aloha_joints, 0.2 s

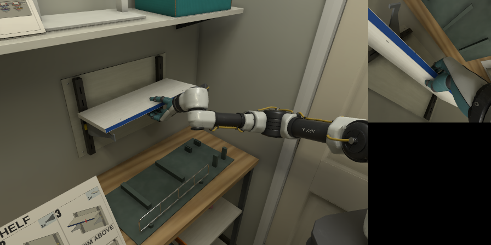R joints 10 66 100 16 -72 -126, 482 -675 379, 70 -71 11, 0 -15 -99, 10, tips 15 41 124, 20 66 125, 4 66 125, -13 64 121, -27 62 109. Torso joints 455. Base. Camera 559 199 830, -19 -83 -53, -98 20 4
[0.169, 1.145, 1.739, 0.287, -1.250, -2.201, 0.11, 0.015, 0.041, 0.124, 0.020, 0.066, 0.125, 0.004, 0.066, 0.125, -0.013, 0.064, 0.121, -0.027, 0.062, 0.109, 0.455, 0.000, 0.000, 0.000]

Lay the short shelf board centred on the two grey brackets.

[0.153, 1.151, 1.738, 0.270, -1.225, -2.175, 0.00, 0.016, 0.079, 0.100, 0.021, 0.045, 0.118, 0.005, 0.051, 0.120, -0.012, 0.059, 0.120, -0.027, 0.062, 0.109, 0.455, 0.000, 0.000, 0.000]
